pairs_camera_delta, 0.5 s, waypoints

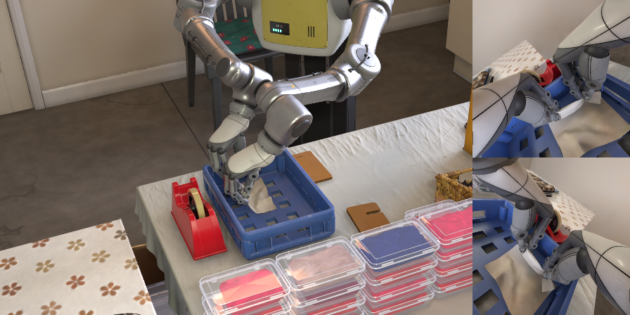R -10 47 1728, 11 91 40, -78 33 -54, 0, tips 17 43 135, 26 55 136, 7 52 135, -11 52 132. L 15 84 1665, 3 79 62, 97 -17 17, 0, tips 17 -44 135, 28 -53 135, 6 -55 135, -11 -51 132. Camera 1030, -7 -84 -54

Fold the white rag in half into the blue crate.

R: position x=+18 y=-6 z=+3 thumb thumb_x=+2 thumb_y=+14 thumb_z=-4 index index_x=-2 index_y=-8 index_z=-3 middle middle_x=-1 middle_y=-5 middle_z=-2 ring ring_x=+0 ring_y=+0 ring_z=+0 | L: position x=+20 y=-7 z=+4 thumb thumb_x=+3 thumb_y=-24 thumb_z=-10 index index_x=-7 index_y=+13 index_z=-6 middle middle_x=+0 middle_y=+6 middle_z=-3 ring ring_x=+0 ring_y=-1 ring_z=+0
